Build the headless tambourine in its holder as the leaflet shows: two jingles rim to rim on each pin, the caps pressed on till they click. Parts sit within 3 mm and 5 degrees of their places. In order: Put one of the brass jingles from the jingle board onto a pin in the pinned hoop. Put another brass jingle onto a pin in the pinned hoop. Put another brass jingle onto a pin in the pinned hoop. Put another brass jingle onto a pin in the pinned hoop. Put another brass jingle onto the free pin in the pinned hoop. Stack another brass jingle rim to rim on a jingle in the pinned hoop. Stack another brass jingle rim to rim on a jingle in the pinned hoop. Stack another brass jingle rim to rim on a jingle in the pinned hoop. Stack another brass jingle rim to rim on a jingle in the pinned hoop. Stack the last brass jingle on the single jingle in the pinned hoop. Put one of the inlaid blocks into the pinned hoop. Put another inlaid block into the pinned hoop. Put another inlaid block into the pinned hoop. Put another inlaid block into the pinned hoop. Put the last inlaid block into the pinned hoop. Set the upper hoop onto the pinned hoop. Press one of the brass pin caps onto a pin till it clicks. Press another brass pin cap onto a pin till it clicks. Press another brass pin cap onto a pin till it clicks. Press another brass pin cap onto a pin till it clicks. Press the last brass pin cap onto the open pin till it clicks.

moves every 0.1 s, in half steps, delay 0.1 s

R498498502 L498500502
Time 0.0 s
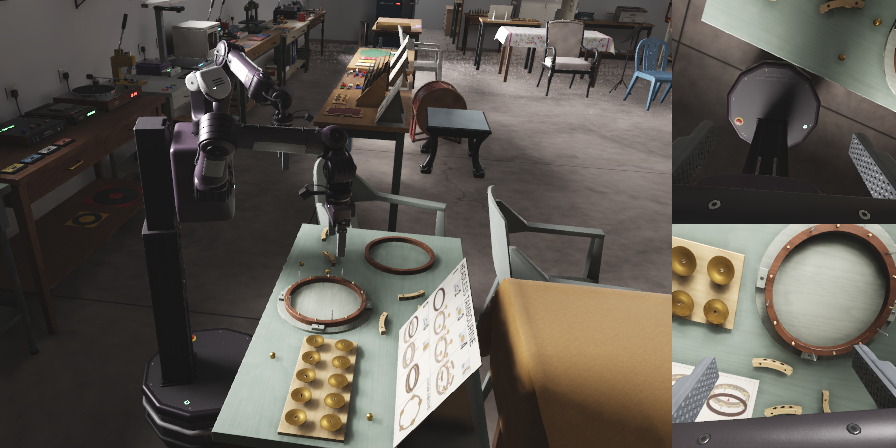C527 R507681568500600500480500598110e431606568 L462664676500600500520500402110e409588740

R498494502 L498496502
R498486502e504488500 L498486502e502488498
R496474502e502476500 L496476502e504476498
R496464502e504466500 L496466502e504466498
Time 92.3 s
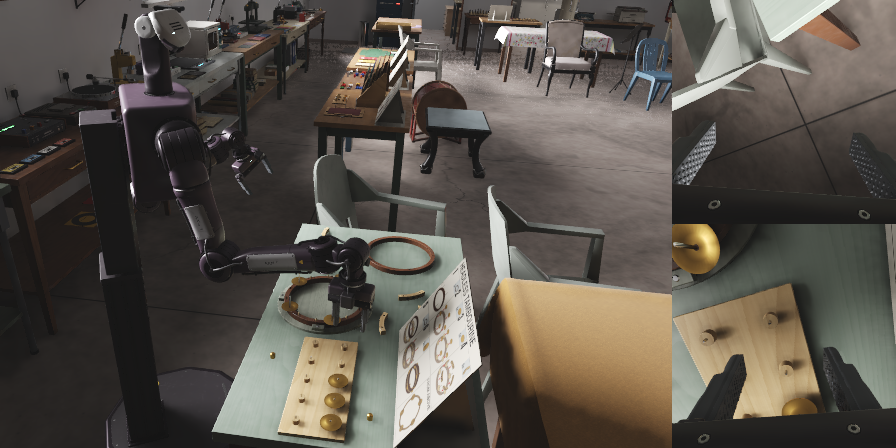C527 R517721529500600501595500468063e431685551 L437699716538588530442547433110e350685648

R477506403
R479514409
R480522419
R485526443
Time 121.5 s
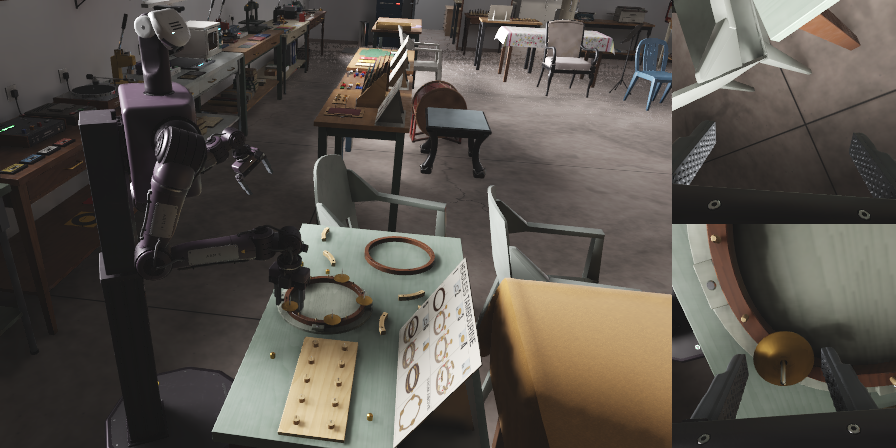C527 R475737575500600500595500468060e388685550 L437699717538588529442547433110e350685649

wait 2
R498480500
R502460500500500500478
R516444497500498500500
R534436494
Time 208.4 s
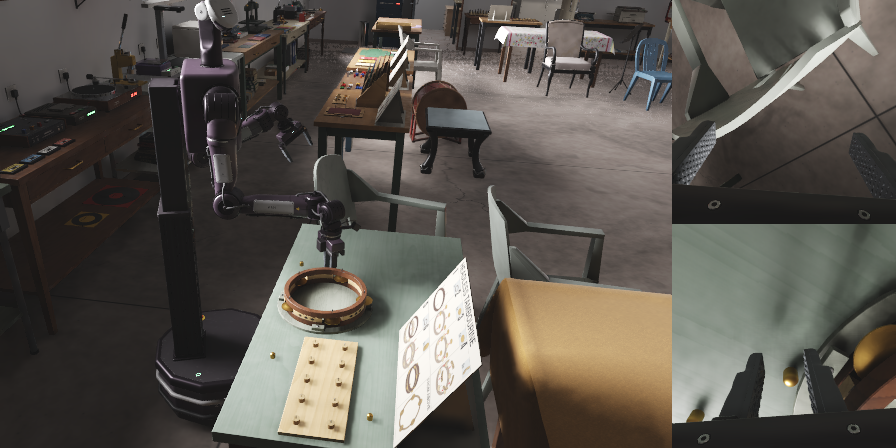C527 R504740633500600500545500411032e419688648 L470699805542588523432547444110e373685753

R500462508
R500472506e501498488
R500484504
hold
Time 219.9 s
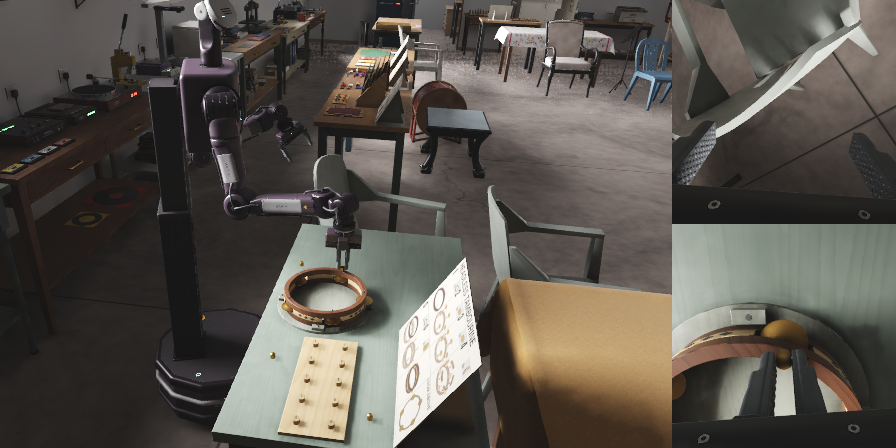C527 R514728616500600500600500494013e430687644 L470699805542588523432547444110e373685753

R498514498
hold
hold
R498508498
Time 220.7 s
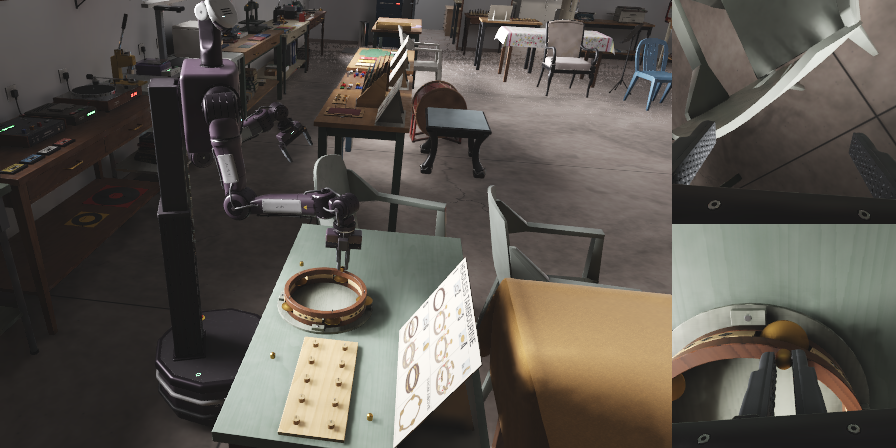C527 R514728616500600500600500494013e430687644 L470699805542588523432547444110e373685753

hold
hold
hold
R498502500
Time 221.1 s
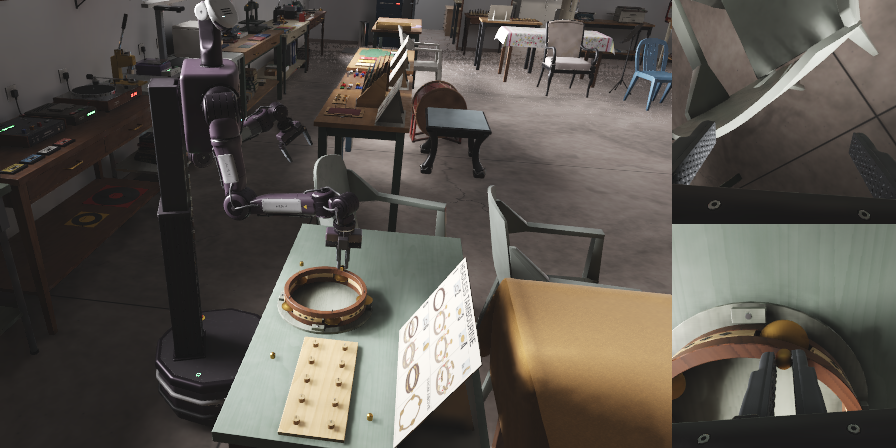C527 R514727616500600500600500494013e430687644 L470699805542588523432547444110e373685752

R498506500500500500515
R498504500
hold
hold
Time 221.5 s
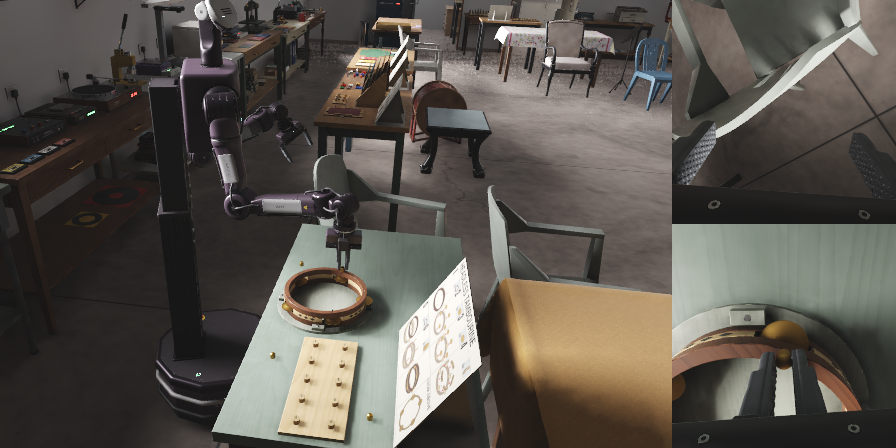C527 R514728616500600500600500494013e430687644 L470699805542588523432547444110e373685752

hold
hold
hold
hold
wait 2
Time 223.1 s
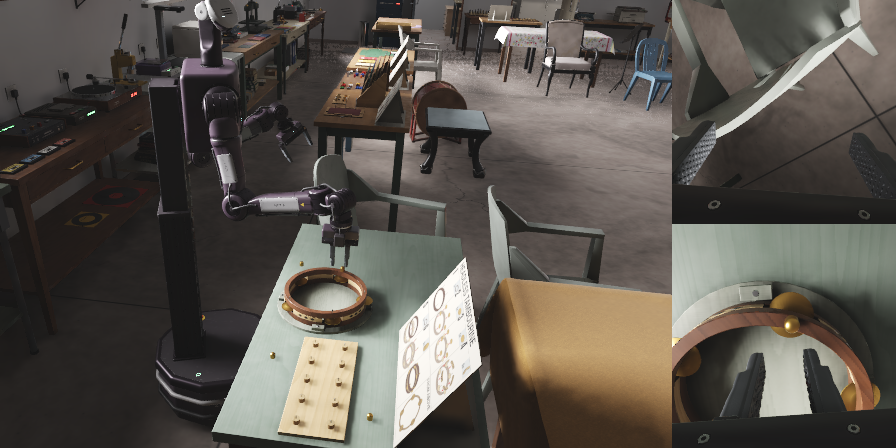C527 R510722609500600500599500488032e429687641 L470699805542588523432547444110e373685752

R451496409500524500500
R451498409500524500500
R451498409498524500500
R451498407498524500500
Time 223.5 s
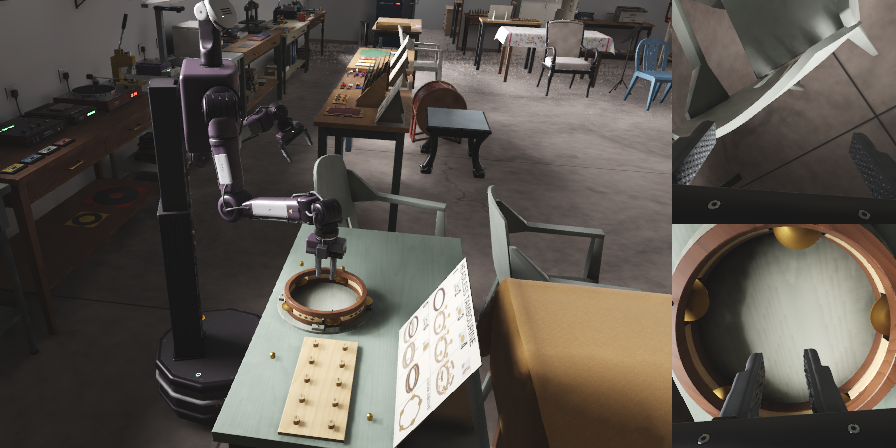C527 R499721588500600501595500470032e427686638 L470699805542588523432547444110e373685752

R451498407500522500500
R451498409500522500500
R451498409498524500500
R451498409498524502500
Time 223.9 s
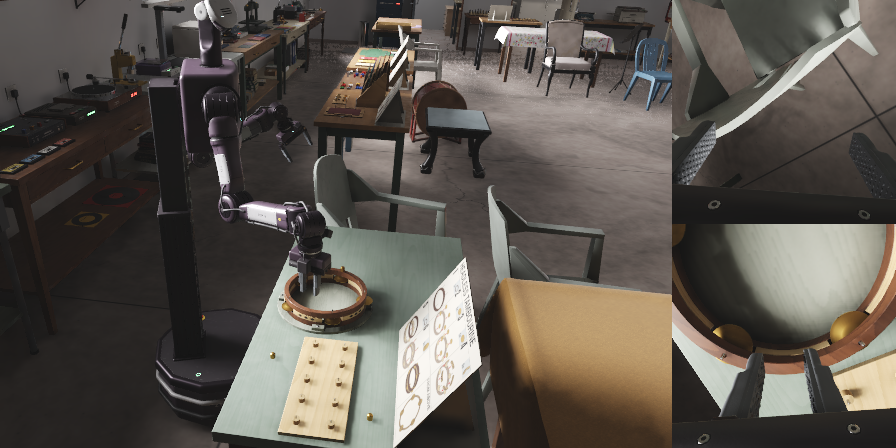C527 R488721568501600501588500453032e429684632 L470699805542588523432547444110e373685752

R451498409498524502500
R451500409498524500500
R452506413500522500500
R454514417500520500500
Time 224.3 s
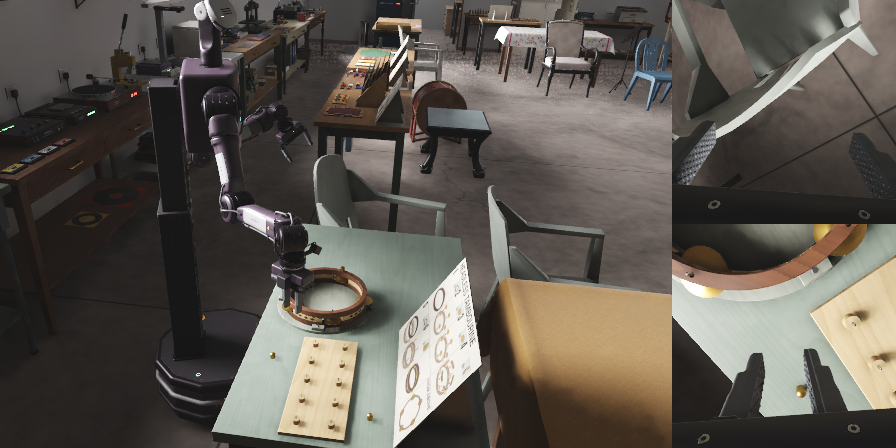C527 R477722547500600500578500437032e431680622 L470699805542588523432547444110e373685752

R458526426498520500500
R465538436498518500500
R476540459498510500500
R489534483498504500500
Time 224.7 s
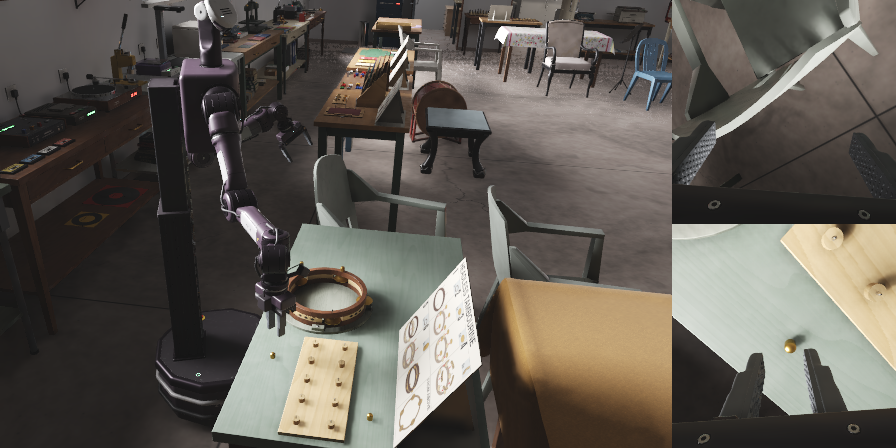C527 R468728530500600501568501426032e435673613 L470699804542588523432547444110e373685752

R496520498
hold
hold
hold
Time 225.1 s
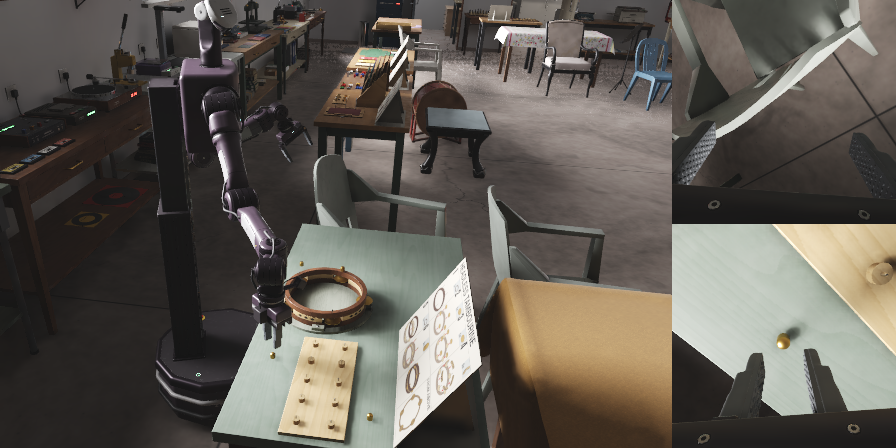C527 R467733528500600500566500425032e436672611 L470699805542588523432547444110e373685752

R498512500
R498526500
R498534502
R498536502
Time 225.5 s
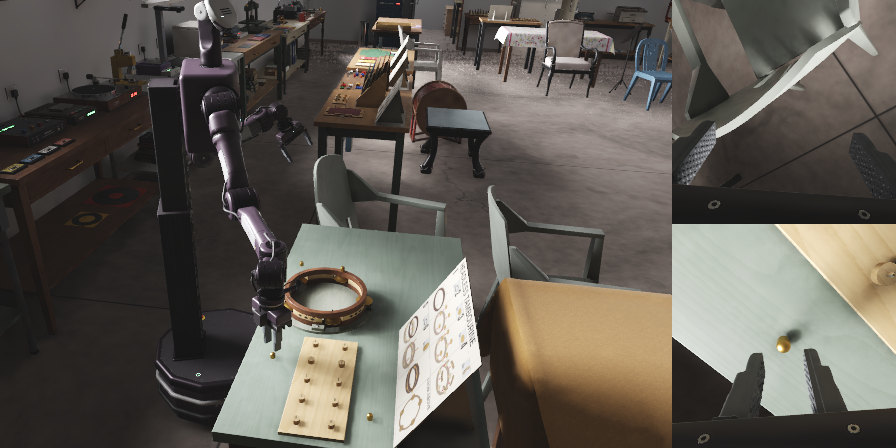C527 R467736528500600500566500425032e437672611 L470699805542588523432547444110e373685752

R498532502
R500524502
R498512502
R498502502
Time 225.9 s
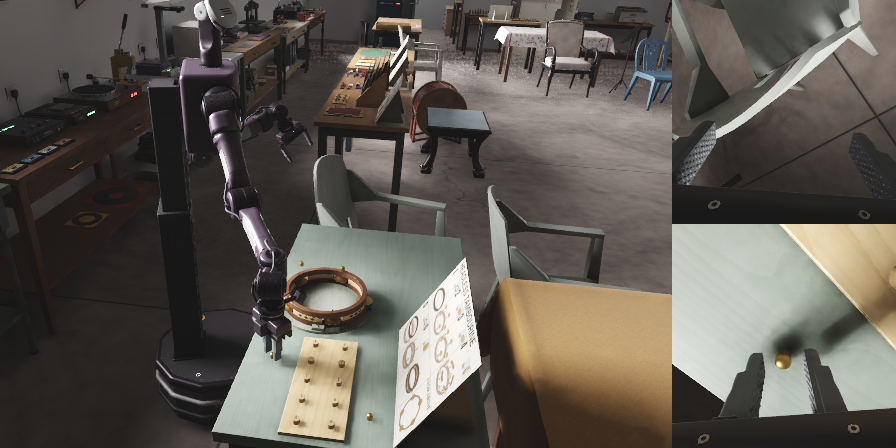C527 R467744528500600500566500425032e438671611 L470699805542588523432547444110e373685752

hold
R498498502500500500468
hold
hold
hold
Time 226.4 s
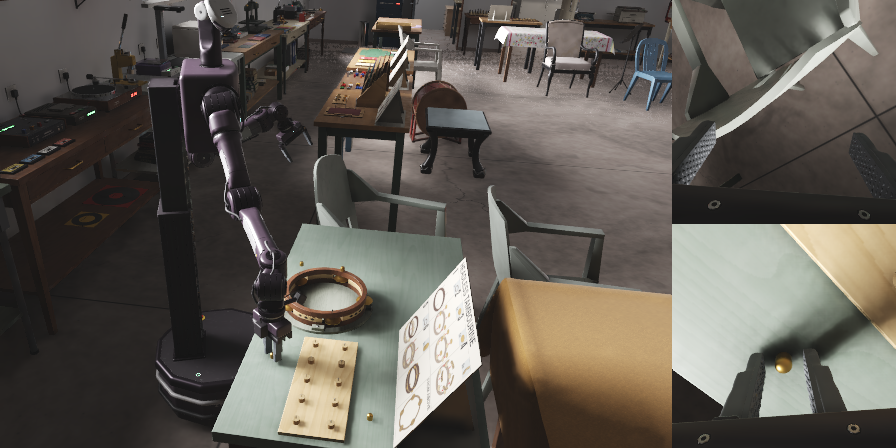C527 R467744528500600500566500425025e438671611 L470699805542588523432547444110e373685752

hold
hold
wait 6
R498478500
R498454502
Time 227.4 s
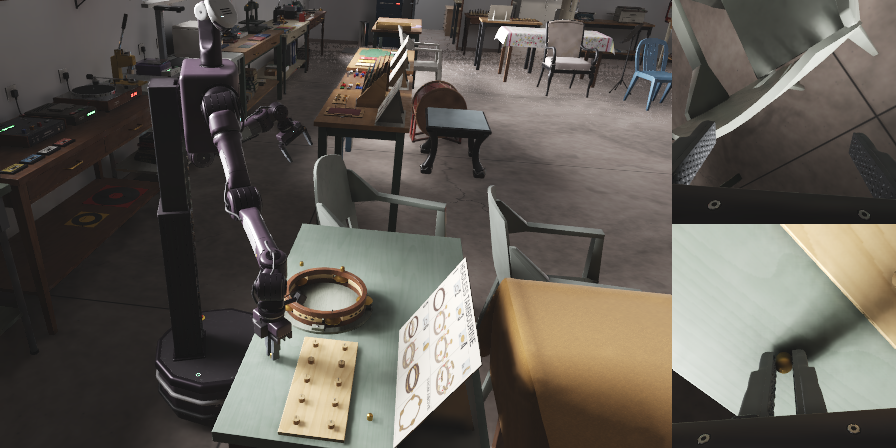C527 R467744528500600500566500425013e438671611 L470699805542588523432547444110e373685752

R497434510
R499422522500500500500
R504424542
R507438564
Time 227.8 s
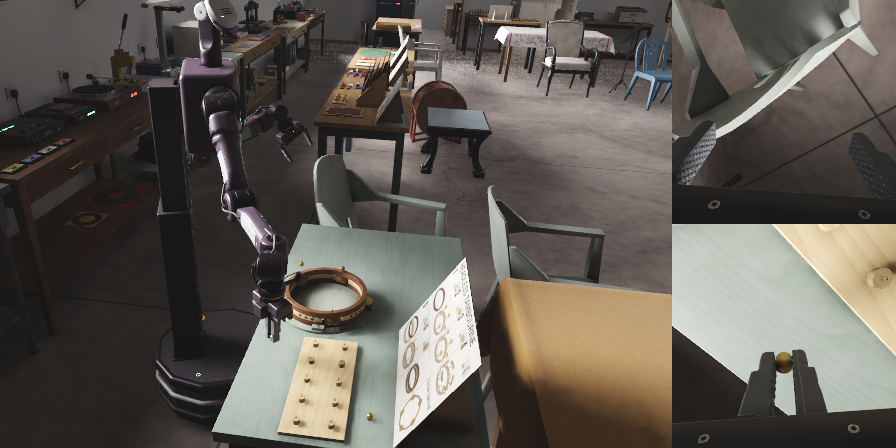C527 R468729531500600499566499425013e435674613 L470699805542588523432547444110e373685752

R508458585
R509478599
R511492603e461534560
R511498603
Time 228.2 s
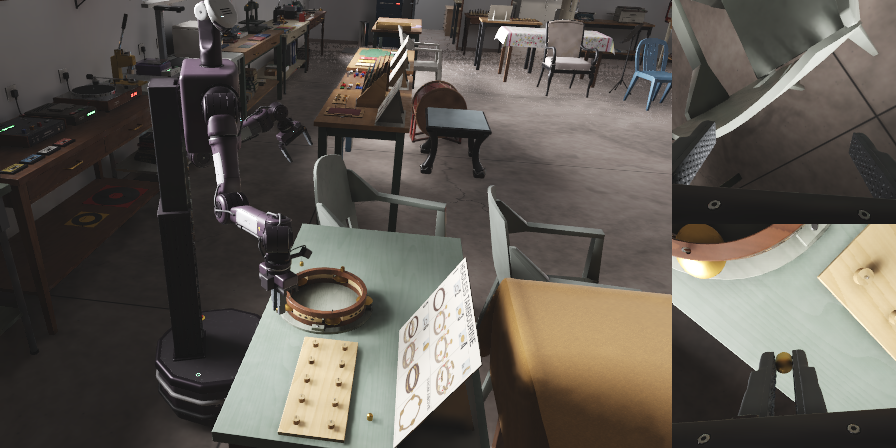C527 R470721550500600499566499425013e427681623 L470699805542588523432547444110e373685752

R511502599
R509506593
R506508572
R503508548
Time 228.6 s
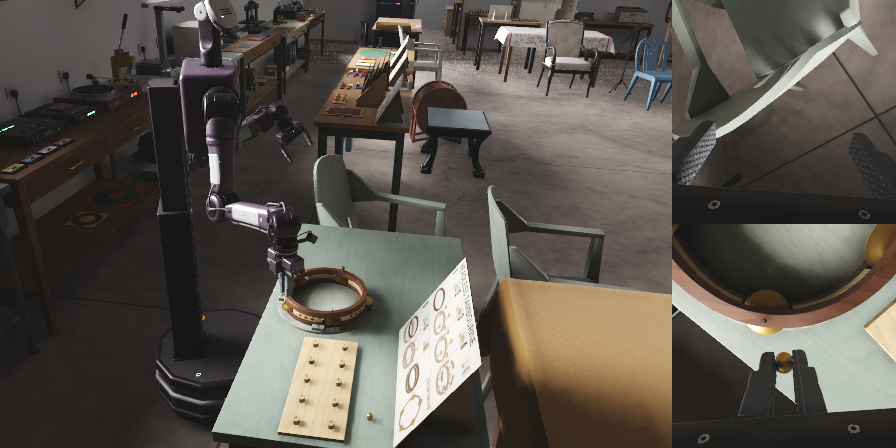C527 R473722570500600499566500425013e418686635 L470699805542588523432547444110e373685753

R501504524
hold
hold
R504510504
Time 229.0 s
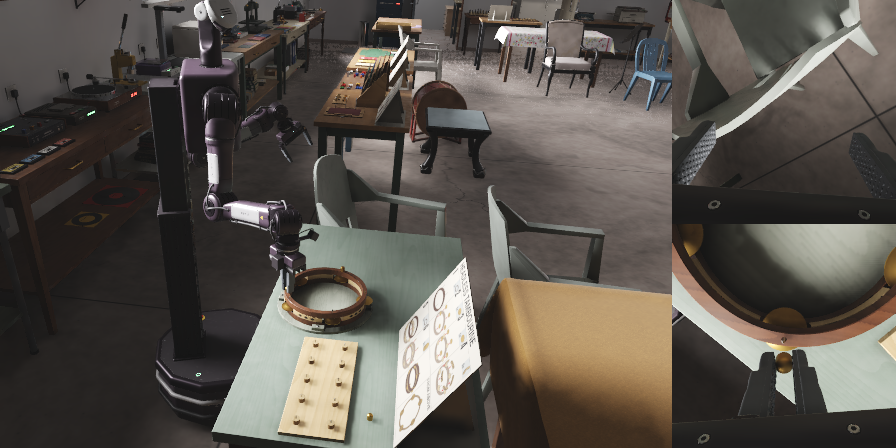C527 R473723575500600500566500425013e415687638 L470699805542588523432547444110e373685753

R508518508
R506518508
R500514504
R498512502
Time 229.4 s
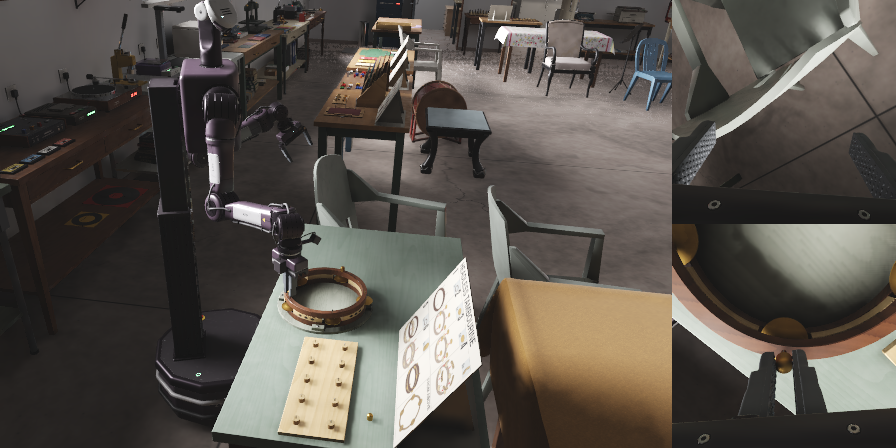C527 R475727576500600500566500425013e416687639 L470699805542588523432547444110e373685753

R498508500
R498510500
R498512500
R498514500
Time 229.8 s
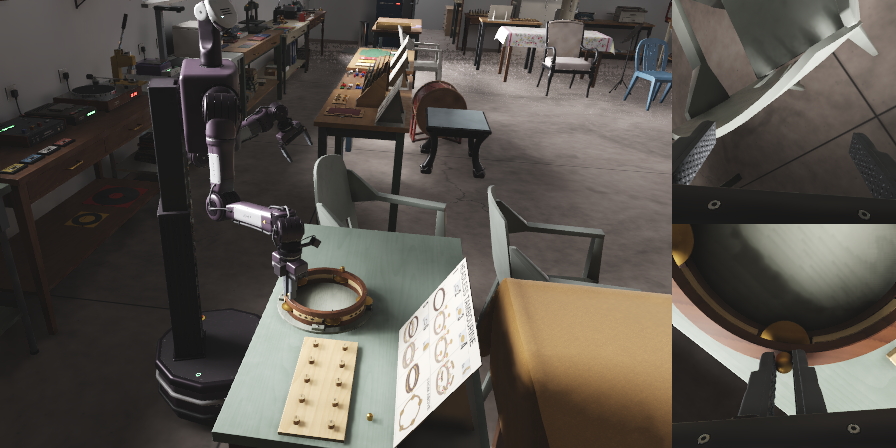C527 R475729576500600500566500425013e417688640 L470699805542588523432547444110e373685753

R498516500
hold
hold
hold
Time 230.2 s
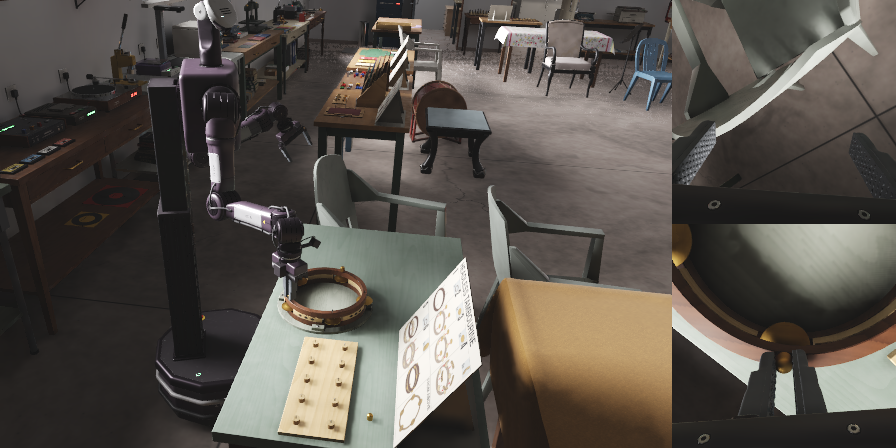C527 R475730576500600500566500425013e417688641 L469699805542588522432547444110e373685753

R498508500
R498502500
R498496500
R498490500
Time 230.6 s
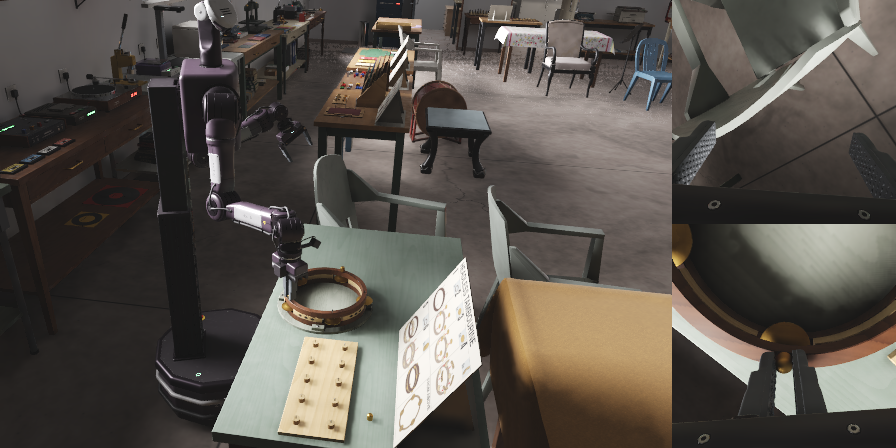C527 R475730576500600500566500425013e417688641 L470699805542588523432547444110e373685753

hold
hold
hold
R498498500
R498504500500500498515
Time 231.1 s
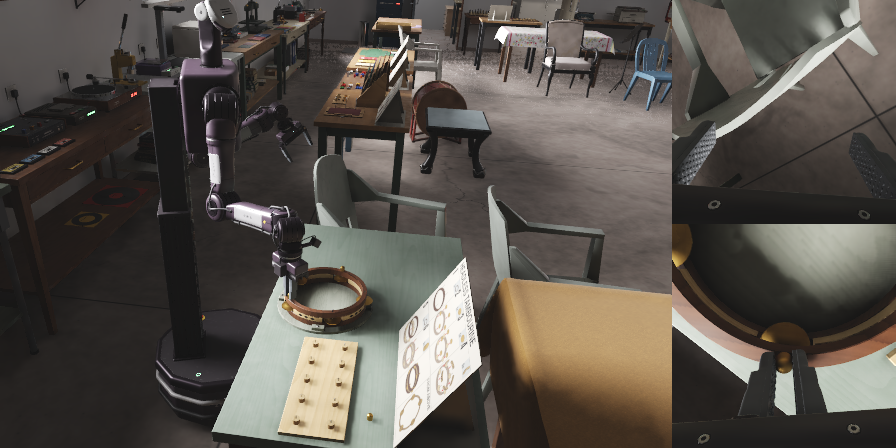C527 R475729576500600500566500425013e417688640 L470699805542588523432547444110e373685753

hold
hold
hold
hold
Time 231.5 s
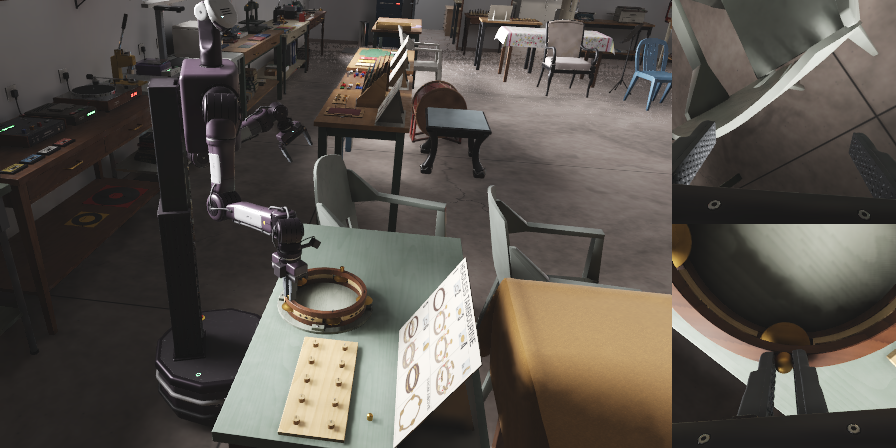C527 R475730576500600500566500425022e417688641 L470699805542588523432547444110e373685753

hold
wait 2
R496482502
R496464502
R498458502
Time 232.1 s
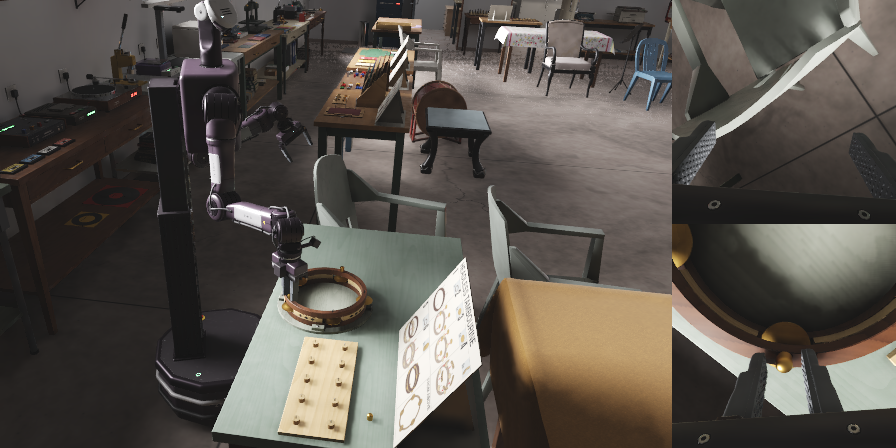C527 R475728576500600500566500425028e417688640 L470699805542588523432547444110e373685753

R498464502
R498478500
hold
hold
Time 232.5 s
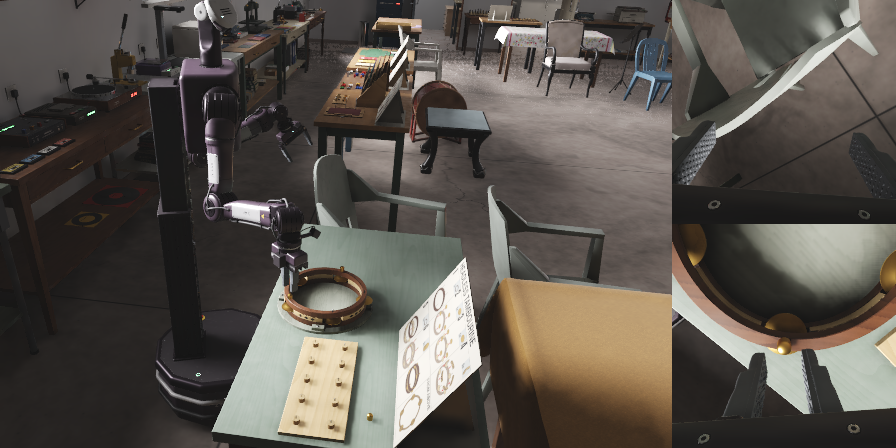C527 R475721575501600500566500425028e415687637 L470699805542588523432547444110e373685753

hold
B500500499
B500500491
R498498502 B500499475
B501499459
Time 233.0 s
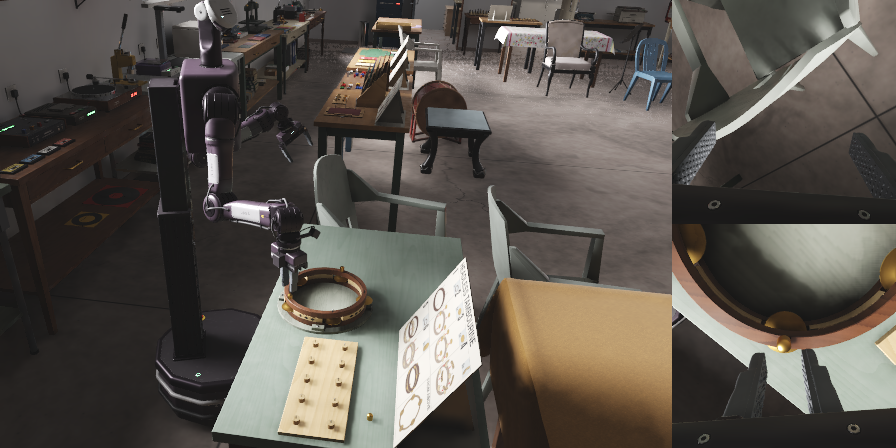C527 R474721575500600500566500425028e415687637 L471699804542588522431547445110e373685753

B501499446
B501499438
B501499436
B501499439
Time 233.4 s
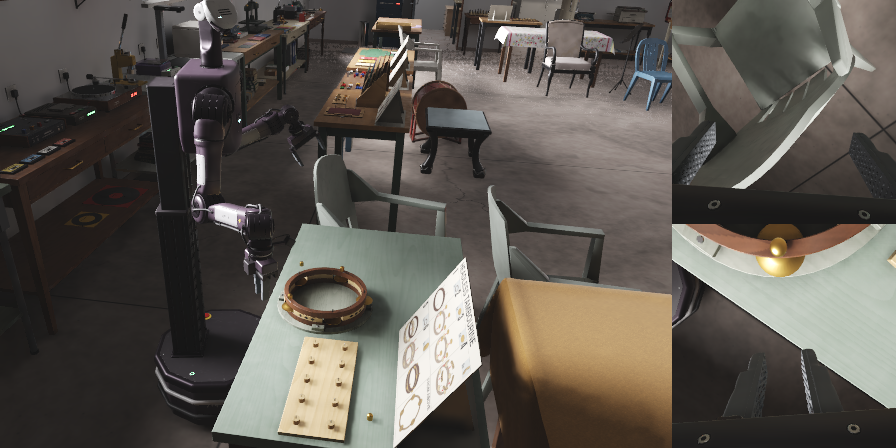C527 R453721562500600500553500415028e404687633 L486699789545588515423547456110e381685754

B500499447
B500499459
B500500475
hold
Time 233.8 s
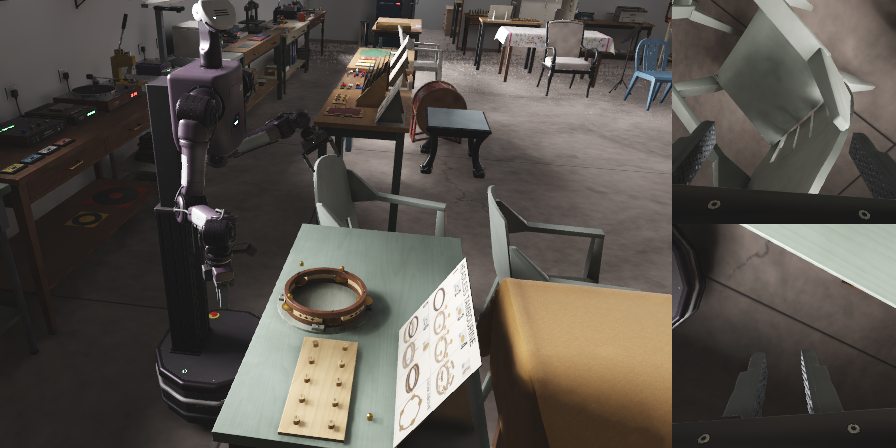C527 R429721553501600500538500408028e393687631 L498699772547588508417547469110e390685754

hold
hold
hold
hold
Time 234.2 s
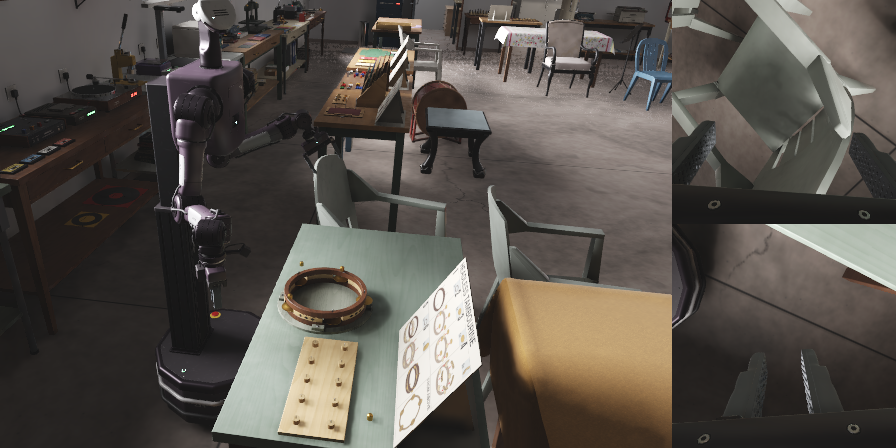C527 R427721553501600500537500407028e392687631 L499699770547588507417547471110e390685754

R513498517500498500504
R530498536500496500500
R547498555500494500500
R562498569500492500500
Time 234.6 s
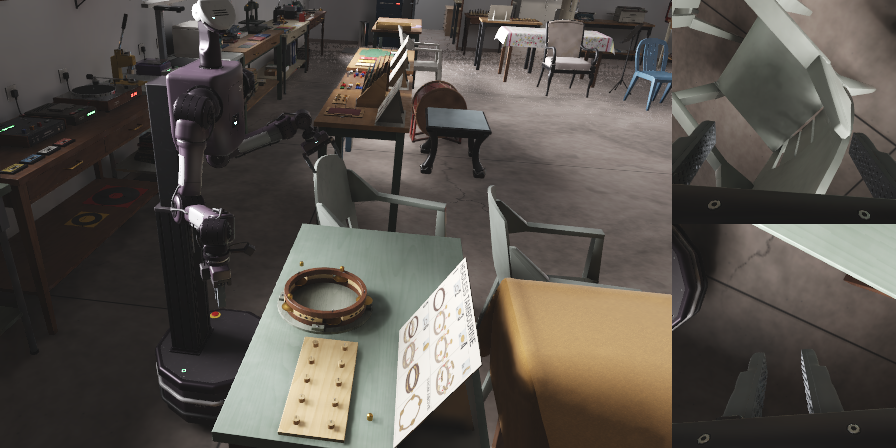C527 R430721556500600500538500408028e391687632 L499699770547588507417547471110e390685754

R568498580500490500500
R568498584500490498500
R566498584500490498500
R564498583500490500500
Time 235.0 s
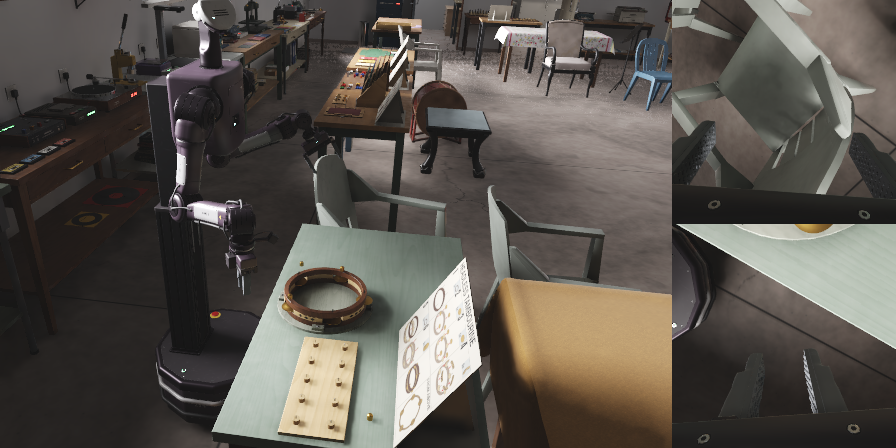C527 R445721573500600500545500411032e388687636 L499699770547588507417547471110e390685754

R561498587500490500500
R559498589500490500500
R557498591502490498500
R553498593502490498500
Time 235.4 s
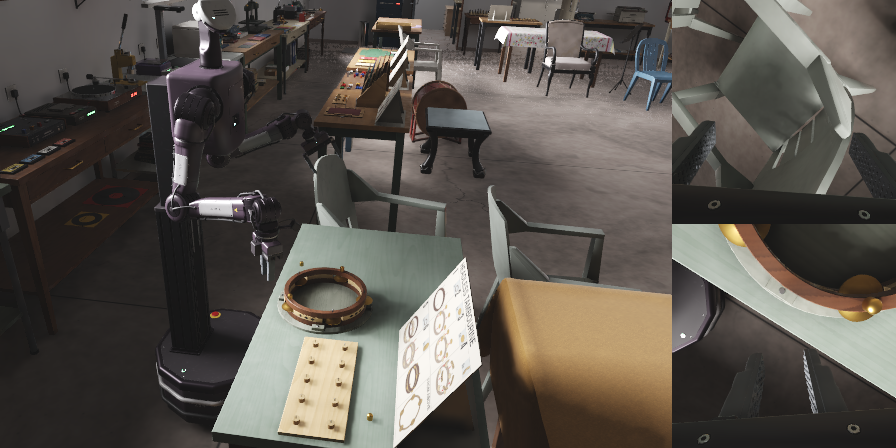C527 R459721592500600499552500414032e386687636 L499699770547588507417547471110e390685754

R547498597500490500500
R541498598500490500500
R533498600502492498500
R527500602502492498500
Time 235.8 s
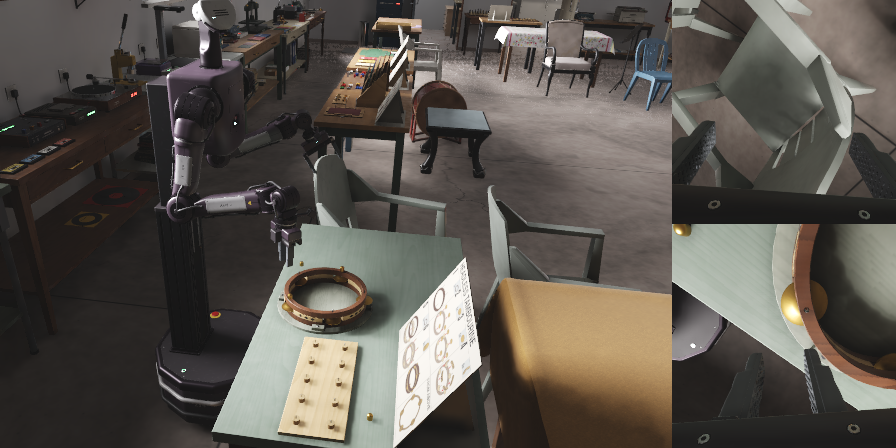C527 R470721613499600499558500419032e388687633 L499699770547588507417547471110e390685754

R525506601500490500500
R523514597500490500500
R519528587502492498500
R516540575502494498500
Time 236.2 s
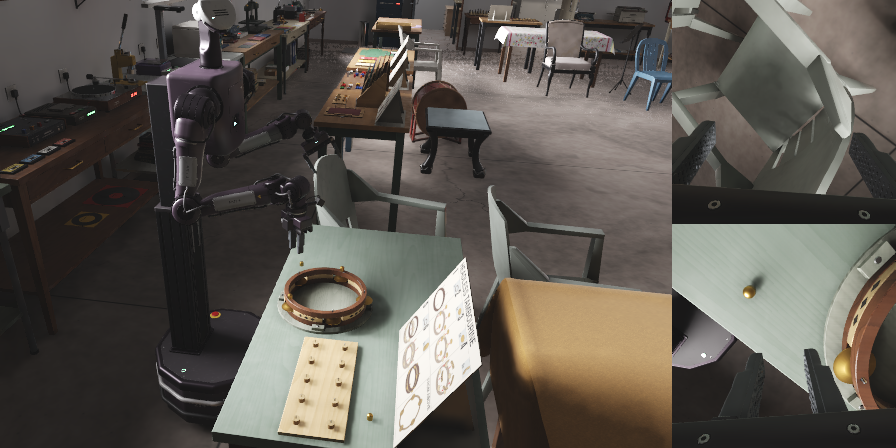C527 R476723635499600499564500423032e391687632 L499699770547588507417547471110e390685754

R509544549500496500500
R503538522
R500522506
hold
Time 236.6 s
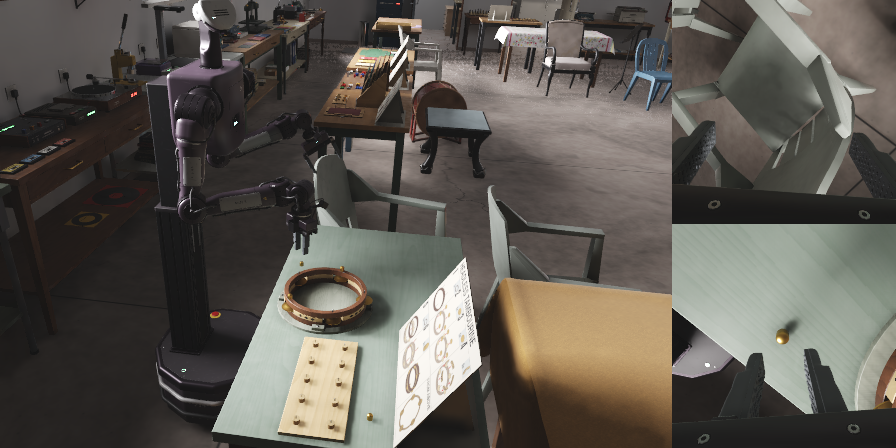C527 R479732646500600499566500425032e393688636 L499699770547588507417547471110e390685754

hold
hold
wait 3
R498498498
hold
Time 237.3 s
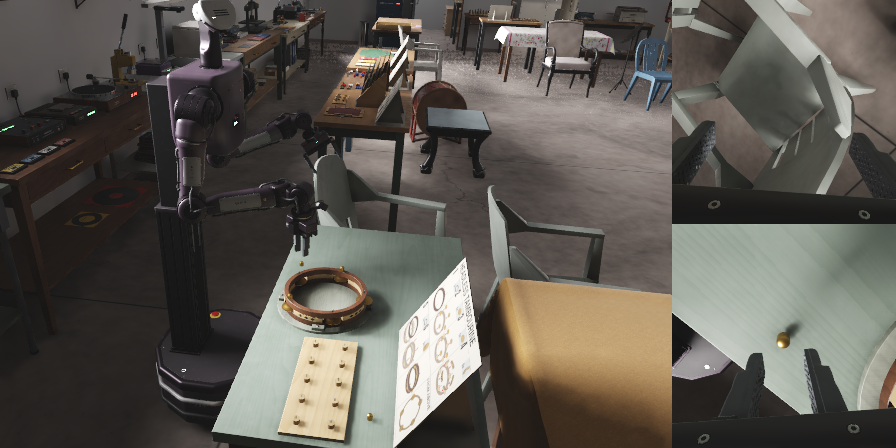C527 R479733646500600500566500425032e392688637 L499699770547588507417547471110e390685754

hold
R498500500
hold
R498506500
R500518500
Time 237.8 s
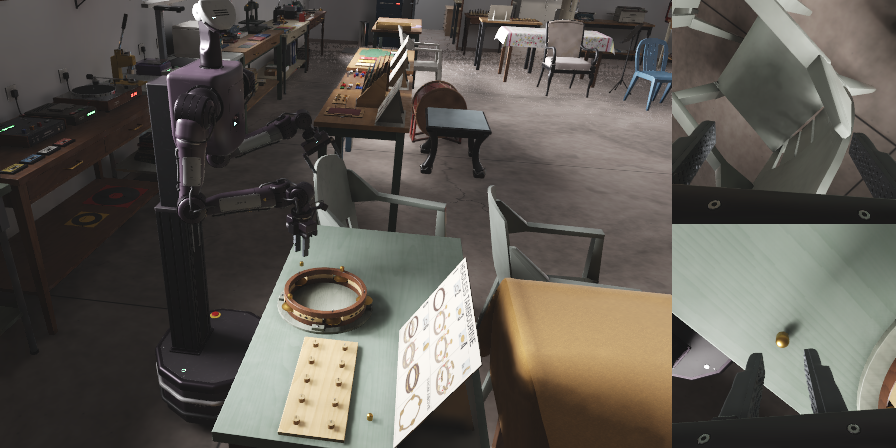C527 R479733646500600500566500425032e392688637 L499699770547588507417547471110e390685754

R500530502
R498540502500498500500
R498538500
R498530500
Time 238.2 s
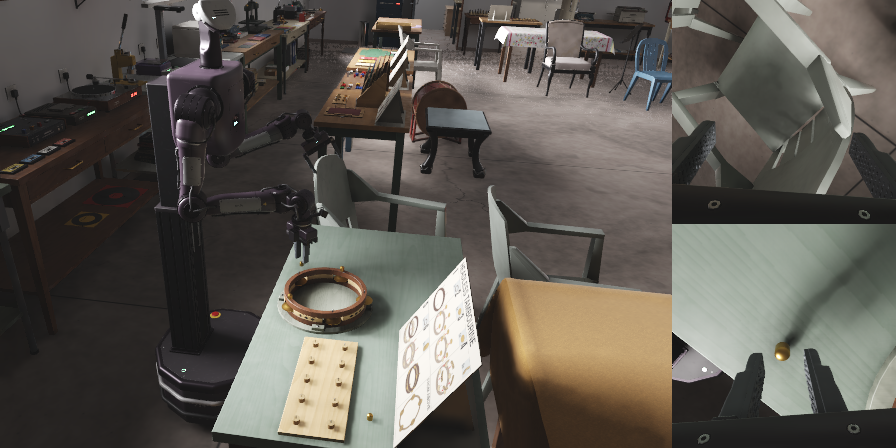C527 R479741646499600500566500425032e392688640 L499699770547588507417547471110e390685754

R498520500
hold
hold
R498498500500500498468
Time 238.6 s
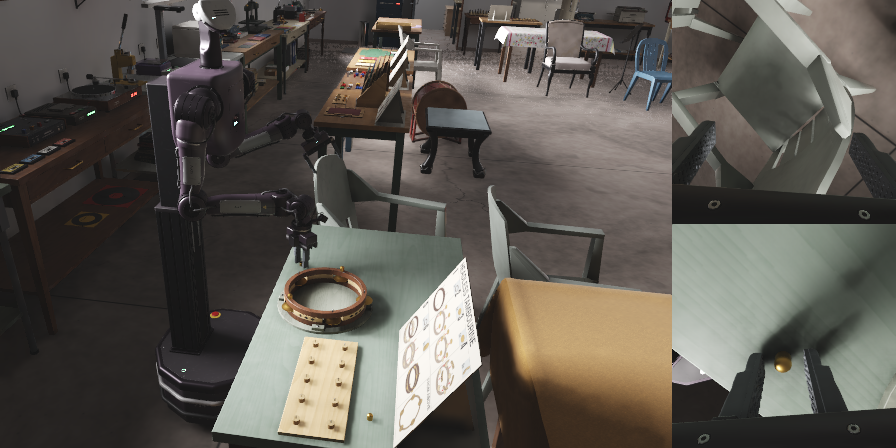C527 R479744646500600500567500425032e391688643 L499699770547588507417547471110e390685754

hold
hold
hold
hold
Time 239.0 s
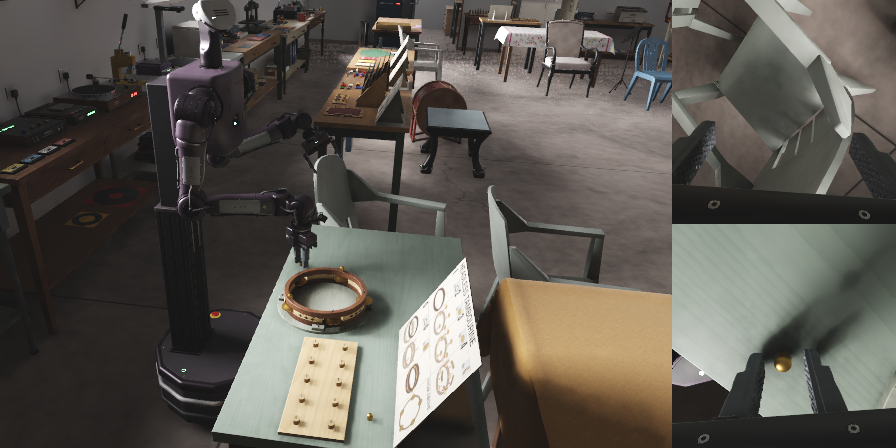C527 R479744646500600500567500425032e391688643 L499699770547588507417547471110e390685754

hold
hold
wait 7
R500478500
R498456498
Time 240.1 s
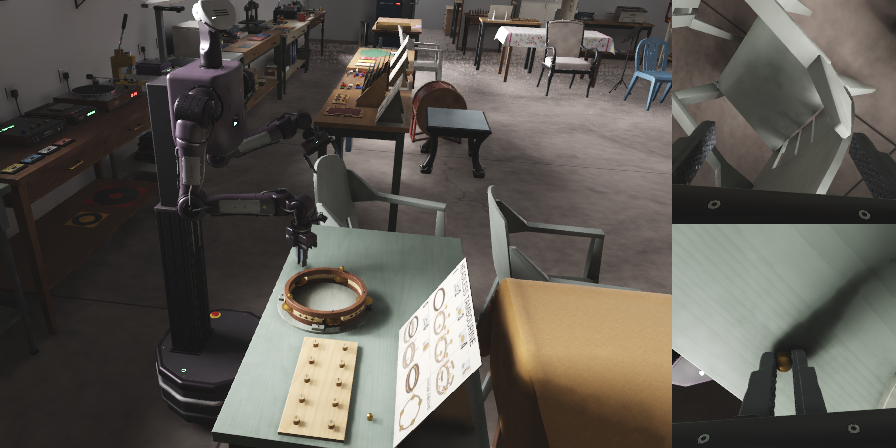C527 R479744646500600500567500425013e391688643 L499699770547588507417547471110e390685754

R499434490
R499420480
R498422458
R497438434
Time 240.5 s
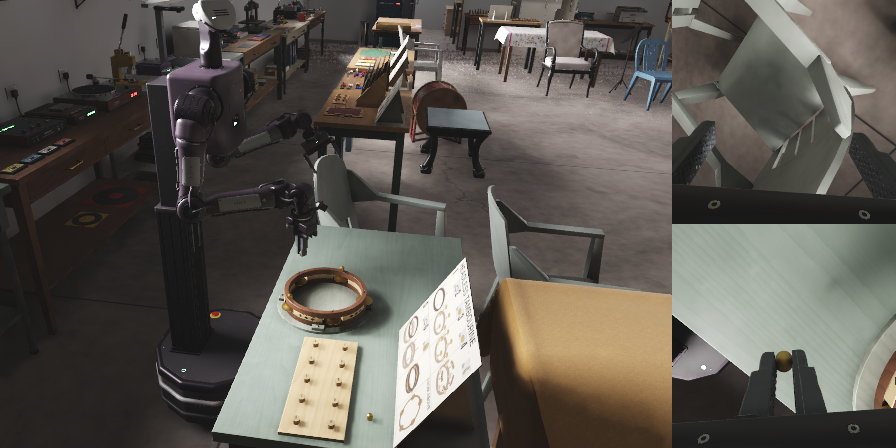C527 R479731644501600500567499425013e392688636 L499699770547588507417547471110e390685754

R497460414
R497480402
R497494400
R497502406
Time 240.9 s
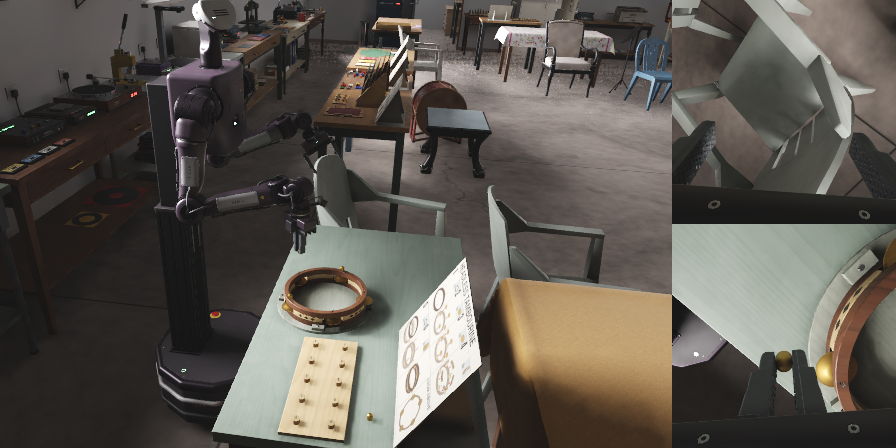C527 R479721626501600500567500425013e393687633 L499699770547588507417547471110e390685754

R496508426
R497508452
R499504478
hold
